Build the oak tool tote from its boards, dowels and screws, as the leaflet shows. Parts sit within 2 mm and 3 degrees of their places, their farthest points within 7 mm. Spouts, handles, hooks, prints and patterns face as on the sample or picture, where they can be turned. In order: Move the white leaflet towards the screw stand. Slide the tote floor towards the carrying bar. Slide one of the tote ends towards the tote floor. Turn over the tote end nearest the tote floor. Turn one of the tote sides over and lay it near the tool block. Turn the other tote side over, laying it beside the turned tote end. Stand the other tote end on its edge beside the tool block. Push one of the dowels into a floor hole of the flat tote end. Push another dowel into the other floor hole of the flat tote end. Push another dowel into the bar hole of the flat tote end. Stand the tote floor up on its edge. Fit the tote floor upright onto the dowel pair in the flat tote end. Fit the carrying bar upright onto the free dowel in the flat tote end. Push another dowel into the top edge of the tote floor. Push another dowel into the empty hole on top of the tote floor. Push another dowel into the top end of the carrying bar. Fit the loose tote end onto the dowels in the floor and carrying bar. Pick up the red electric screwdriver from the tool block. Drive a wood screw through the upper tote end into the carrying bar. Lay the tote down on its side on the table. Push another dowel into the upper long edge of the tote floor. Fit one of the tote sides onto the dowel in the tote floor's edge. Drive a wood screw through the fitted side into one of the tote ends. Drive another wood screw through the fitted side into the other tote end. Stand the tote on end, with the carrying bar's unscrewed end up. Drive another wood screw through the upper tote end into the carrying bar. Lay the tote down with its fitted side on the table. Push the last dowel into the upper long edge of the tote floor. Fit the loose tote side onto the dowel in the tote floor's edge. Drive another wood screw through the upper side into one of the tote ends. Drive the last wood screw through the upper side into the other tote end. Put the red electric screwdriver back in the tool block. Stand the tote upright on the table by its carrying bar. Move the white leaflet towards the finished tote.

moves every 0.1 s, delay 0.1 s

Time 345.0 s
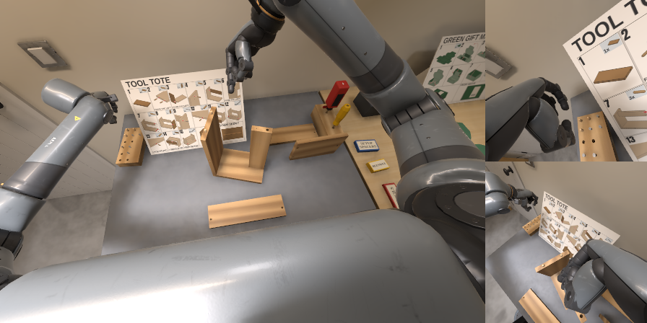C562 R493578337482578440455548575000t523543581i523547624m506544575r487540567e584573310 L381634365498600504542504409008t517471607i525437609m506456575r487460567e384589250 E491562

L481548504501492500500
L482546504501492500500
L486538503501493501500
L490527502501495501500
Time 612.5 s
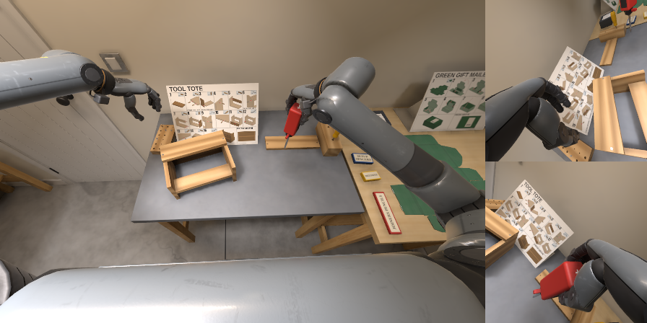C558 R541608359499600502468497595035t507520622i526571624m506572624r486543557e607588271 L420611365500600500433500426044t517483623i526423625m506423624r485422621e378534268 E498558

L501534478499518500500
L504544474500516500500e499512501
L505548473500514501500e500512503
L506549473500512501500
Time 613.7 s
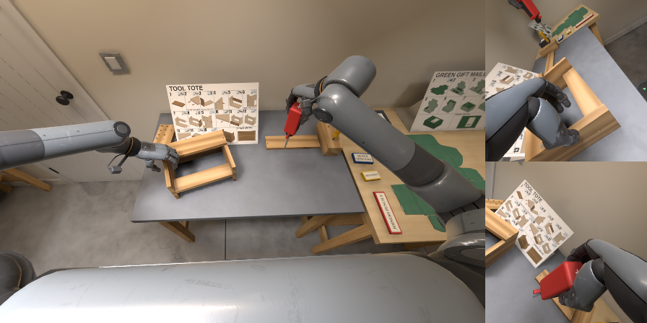C558 R541607359499600502468497595035t507520622i526571624m506572624r486543557e608588271 L425656339500600499405500468044t517483623i526423625m506423624r485422621e378551271 E498558

hold
L497510497
L494521496
L493525496
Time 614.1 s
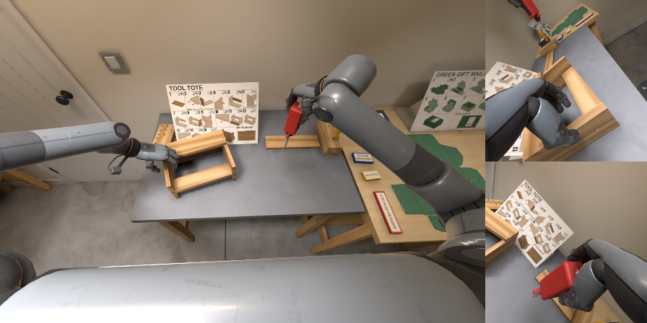C558 R541606359499600503468497595035t507520622i526571624m506572624r486543557e607588271 L424659339500600499405500468044t517483623i526423625m506423624r485422621e378552271 E498558

L495522497
L497520498
L499517499
L500509499e503504504
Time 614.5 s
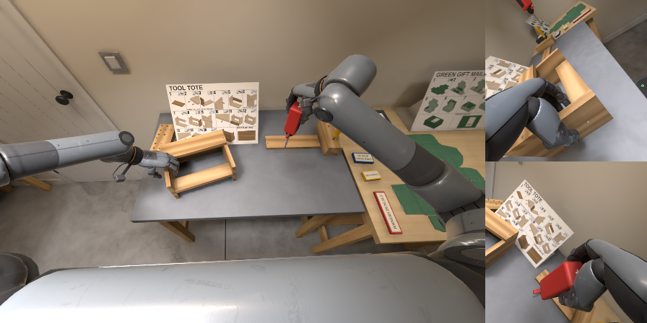C558 R541606359499600502468497595035t507520622i526571624m506572624r486543557e608588271 L422668338500600499405500468044t517483623i526423625m506423624r485422621e379559272 E498558

hold
hold
hold
Lt500497500i500503500m500503500r500503500
Lt500495500i500505500m500505500r500505500
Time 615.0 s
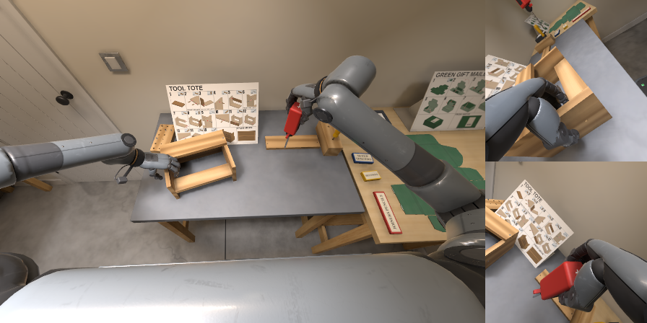C558 R541607359499600502468497595035t507520622i526571624m506572624r486543557e607588271 L423670338500600499405500468044t517483623i526423625m506423624r485422621e380560273 E498558

Lr500505500
Rm500479490 Lt500496500i500505500m500505500r500505500
Lt500497500i500505500m500505500r500505500
Lt500497500i500504500m500505500r500505500
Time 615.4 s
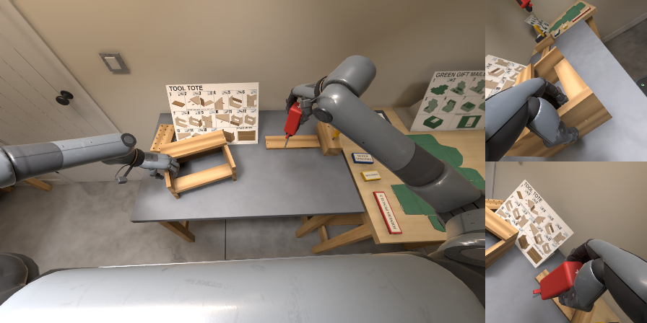C558 R541607359499600502468497595035t507520622i526571624m506572624r486543557e607588271 L423670338500600499405500468034t517479623i526428625m506428624r485428621e380560273 E498558

Lt500496500i500505500m500505500r500505500
Lt500496500i500504500m500505500r500505500
Lt500496500i500505500m500505500r500505500
Lt500496500i500505500m500505500r500505500
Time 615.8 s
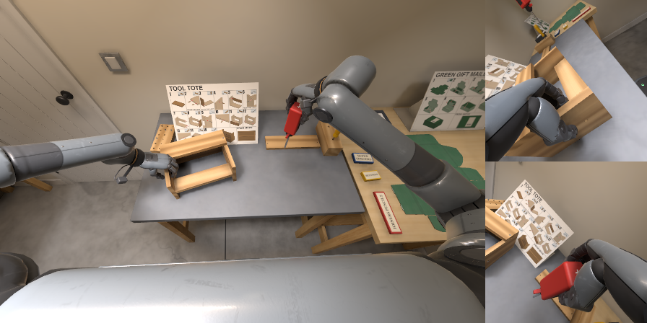C558 R541607359499600502468497595035t507520622i526571624m506572624r486543557e607588271 L422670338500600499405500468023t517475623i525434625m506435624r486434621e380560273 E498558

Lt500496500i500505500m500499500r500505500
Lt500496500i500499500r500500499
Lt500496500r500499500
Lt500496500
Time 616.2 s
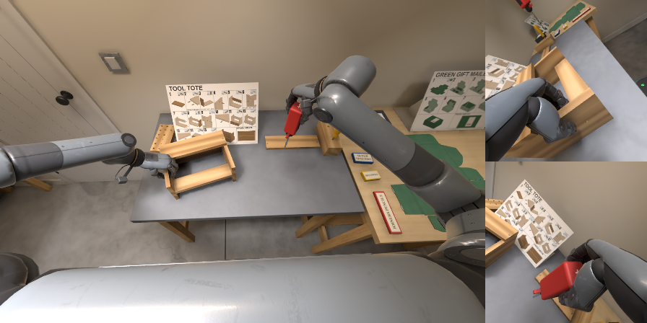C558 R541607359499600502468497595035t507520622i526571624m506572624r486543557e607588271 L423670338500600499405500468017t517470624i525438625m506436625r486438621e379560273 E498558

Lt500496500
Lt500495500
L500500500t501486495i499509497m500505498r500503499
Lt503471486i499518493m500510496r500505498
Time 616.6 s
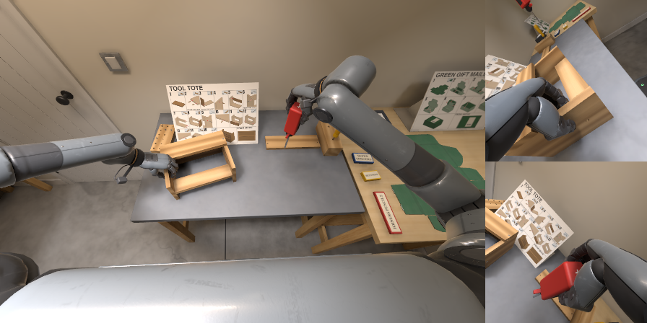C558 R541607359499600503468497595035t507520622i526571624m506572624r486543557e608588271 L422670338500600499405500468014t517466624i525436625m506435625r486436621e380560273 E498558

Lt506461477i498524490m500513495r501508497
Lm500511495r501507498
hold
Li498523490
hold
L501497501
L501488501499500505500
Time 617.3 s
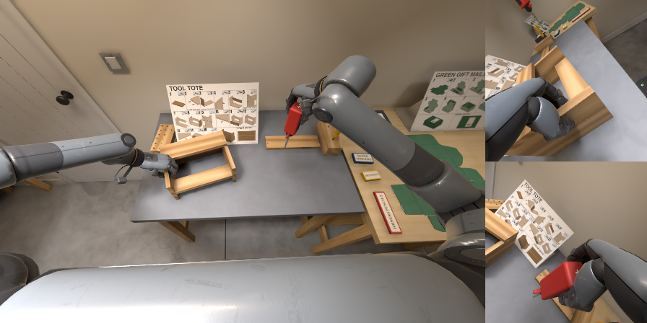C558 R541607359499600503468497595035t507520622i526571624m506572624r486543557e608588271 L422670338500600499405500468010t517464623i525438624m506437624r486437621e380560273 E498558

L501476502497500510500
L500467501496499513500
L502462499496499514500
L503462499496499514500
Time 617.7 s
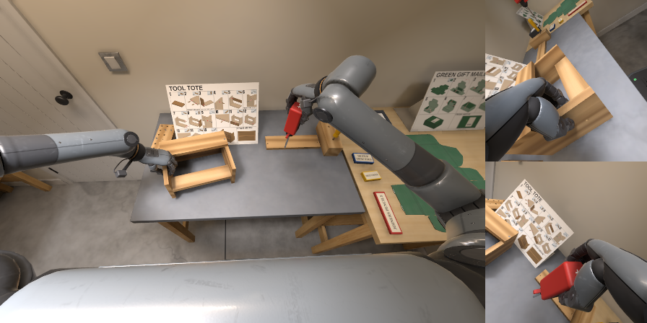C558 R541607359499600502468498595035t507520622i526571624m506572624r486543557e608588270 L422663337489599496406488469010t517464623i525438624m506437624r486437621e380552274 E498558

L504465500495499514500e505476507
L506468501495499514500e507479509
L508470503495499514500e508483510
L510472503495499514500t507463479m500512495r501509497e510488513
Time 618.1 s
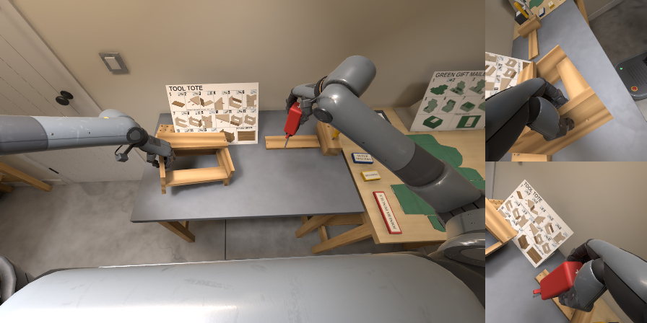C558 R541607359499600502468497595035t507520622i526571624m506572624r486543557e608588271 L423649338468594490410467470010t516463622i525438624m506437624r486436621e381541277 E498558

L512473503495499514500e512488515
L513474502496499514500
L514476502496499514500
L514478503496499514500
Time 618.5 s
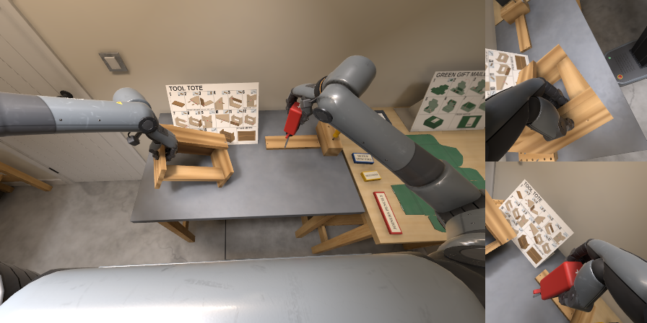C558 R541607359499600502468497595035t507520622i526571624m506572624r486543557e607588271 L427638339450585483420447473010t516463622i525438624m506436624r486436621e386536282 E498558

L515480504495499514500
L516482504495499514500
L518484505495499514500
L518486505496499515500
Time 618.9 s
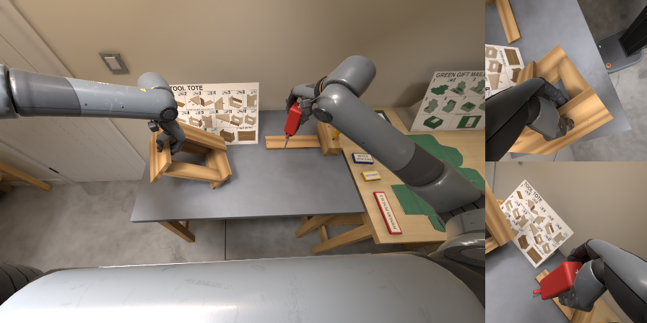C558 R541607359499600502468497595035t507520622i526571624m506572624r486543557e608588271 L432630341433571478432430478010t516463622i525438624m506436624r486436621e395534292 E498558

L518489504496499515500
L518491504496499514500e535499522
L518493504495499514500
L519494504496499515500
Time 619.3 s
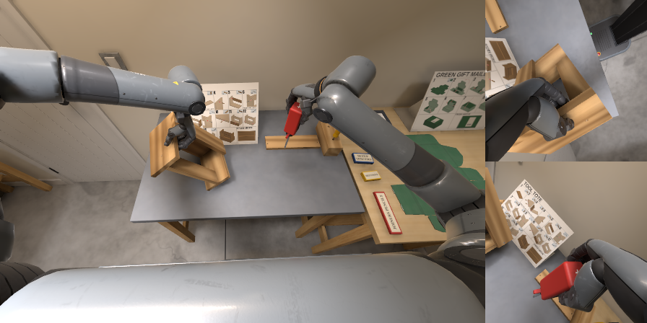C558 R541607359499600502468497595035t507520622i526571624m506572624r486543557e607588271 L439626343420554474449416483010t516463622i525438624m506436624r486436621e408534301 E498558

L519497504496499515500
L518499504496499514500
L517499504496499514500
L514492503496500513500t508463479
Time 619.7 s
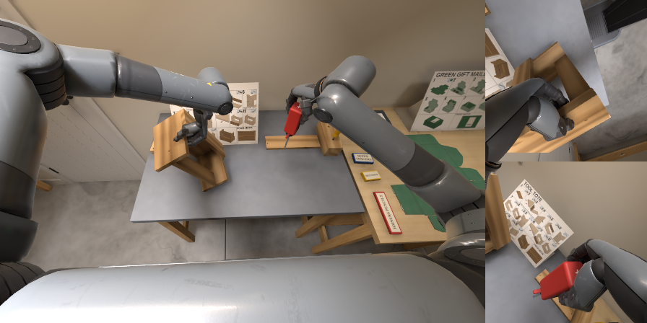C558 R541607359499600502468497595035t507520622i526571624m506572624r486543557e607588271 L447624346411535470467406489010t516464623i525438624m506437624r486436621e424538309 E498558

L507485501497502510500
L494485498499507506500
L483489495501512503500t509464480r501513495
L479492494502515501500t511465481m500516493e482483495
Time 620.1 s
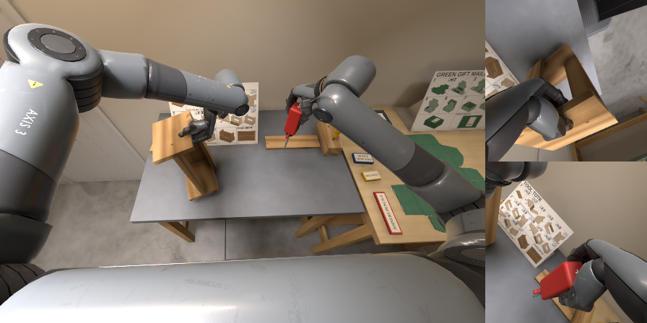C558 R541607359499600502468498595035t507520622i526571624m506572624r486543557e607588270 L449621347406520473480402495010t514462622i525438624m506434625r485430623e432540310 E498558

L479494495502515501500e482484494
L480496496502515501500e481485493
L483499496502514501500e482488493
L491509496502511502500t511465480r501512495e494498498
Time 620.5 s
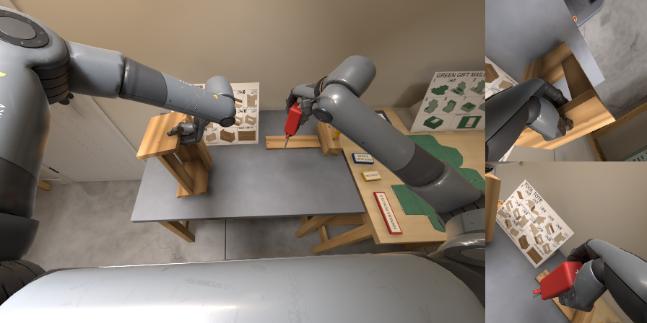C558 R541607359499600502468498595035t507520622i526571624m506572624r486543556e608588271 L440620347402520495480402499010t515463622i525438624m506435624r486433622e425534308 E498558

L500519495501507505500
L514517495501503508500
L522514497502500509500t511462479i498520491m500512495r501509497
L520512501502500507500
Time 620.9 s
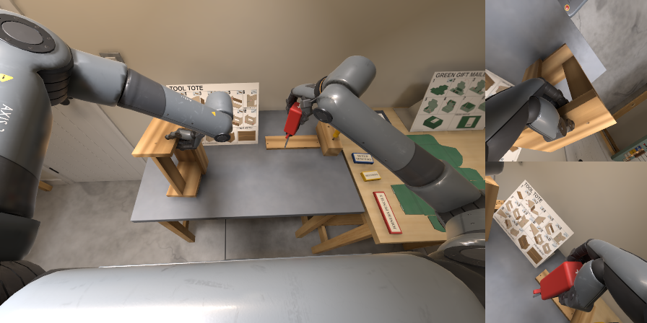C558 R541607359499600503468497595035t507520622i526571624m506572624r486543556e608588272 L440624346401513506487401501010t516465623i525440624m506437624r486435621e427537310 E498558

L515510503501500506500
L511509502501500505500
Rt510541485 L509509499501500504500
L508508499
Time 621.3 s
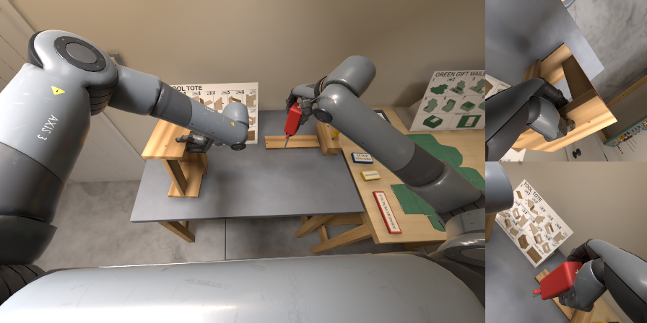C558 R541607359499600503468497595035t507520622i526571624m506572624r486543556e607588271 L446627346400501506499400500010t518466623i525440624m506438624r486436621e437543312 E498558

hold
L505505503501500499500
L504505504
R501500503 L503505503
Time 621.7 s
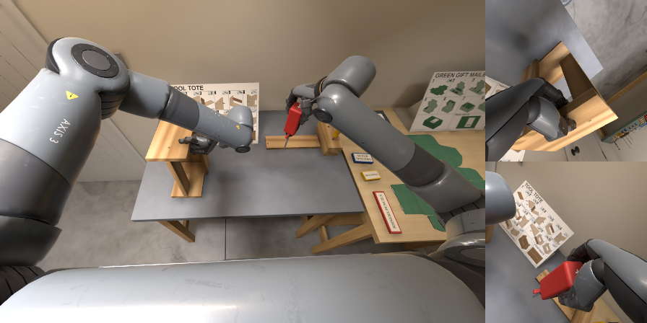C558 R541607359499600503468497595035t508520622i526571624m506572624r486543557e607588272 L449627346400499506501400500010t519466623i525441623m506438624r486436620e440545313 E498558

L499500502500499500500t506460478i499518492m500510496 B500500500
hold
hold
hold
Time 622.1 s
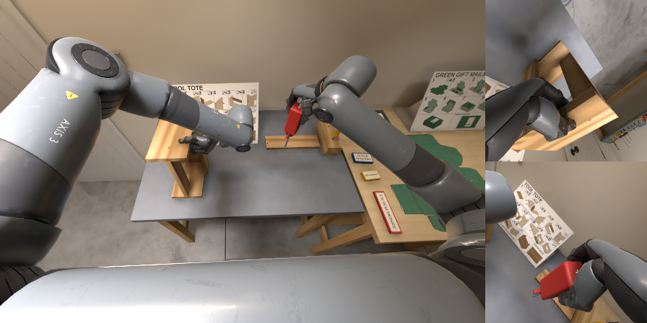C558 R541607359499600503468497595035t508520622i526571624m506572624r486543557e608588271 L449627346400498505502400500010t519466623i525440624m506438624r486436620e440545312 E498558

R498498499 L499501499
R498498499
L499499500500499500500
L500498501
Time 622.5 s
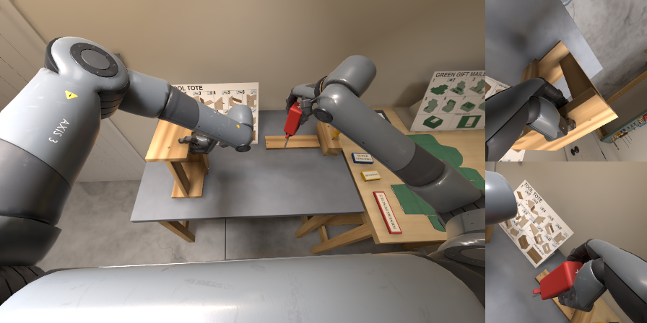C558 R541607359499600503468497595035t508520622i526571624m506572624r486543557e607588271 L448627345400499506501400500010t519465623i525440624m506438624r486436620e440545312 E498558

hold
R500499500 Lt506462479i498520492m500511495
hold
hold
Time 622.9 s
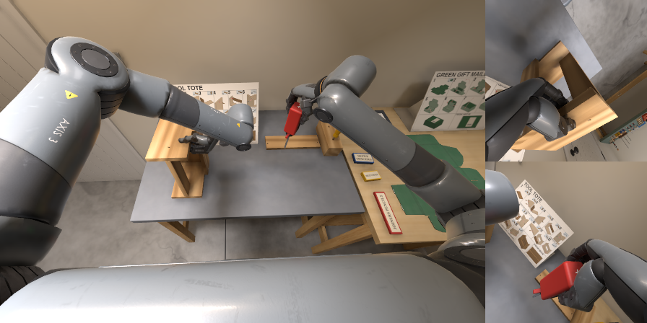C558 R541607359499600502468497595035t508520622i526571624m506572624r486543557e607588271 L449627345400499505501400501010t519465623i525439624m506437624r486436621e440545312 E498558

L500498499
hold
hold
Lt505463480i498521491m500512495
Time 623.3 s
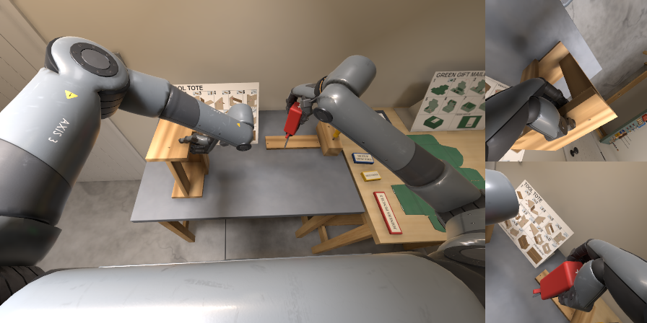C558 R541607359499600502468497595035t508520622i526571624m506572624r486543557e607588271 L449627345400499505501400501010t519464623i525439624m506437624r486435621e440545312 E498558

hold
L500501499t503472487i499515494m500509496r500506498
L501505499501502499500t501492498i500505499m500503499r500502500
L502508499502503498500t501500500i500499500m500499500r500499500
Lt500500499i500498500m500498500r500498500
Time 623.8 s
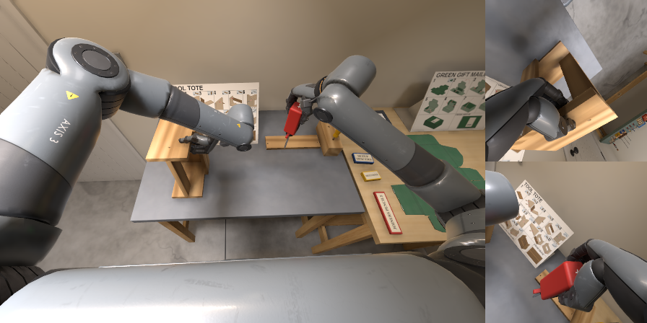C558 R541607359499600503468497595035t508520622i526571624m506572624r486543557e607588271 L449627345400499506501400501011t518466623i525439624m506437624r486436621e440545312 E498558

Lt499499499i500497500m500497500r500497500
Lt499501499i500498500m500497500r500496500
L499501501t500508500i500496500m500494500r499493500
Lt499514501i501488500m500488501r499490500
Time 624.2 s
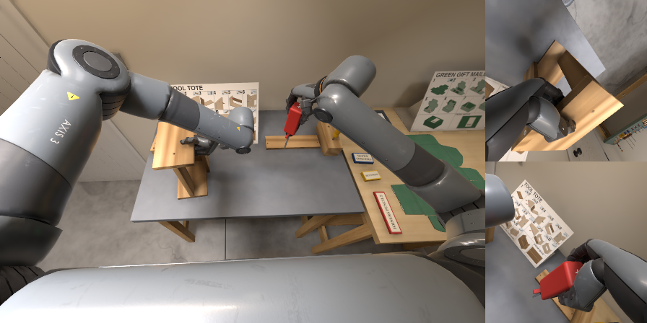C558 R541607359499600502468497595035t508520622i526571624m506572624r486543557e607588271 L449629345400500507500400500016t518467623i525435624m506434624r486433621e440545312 E498558

Li501487500m500491501r499488500
Li501494500m500497500r499487500
Lt499503500i500501500r499490500
Li500502500r499493500
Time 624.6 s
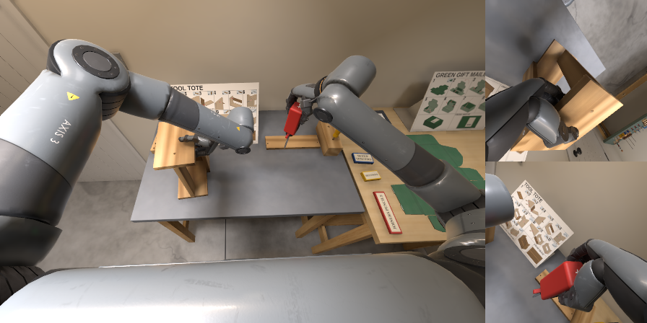C558 R541607359499600503468497595035t508520622i526571624m506572624r486543557e607588271 L449629345400500507500400499040t517480624i526423625m506424625r484420621e440545312 E498558

Lr500497500
Lr500499500
Lr500501500
Lr500502500
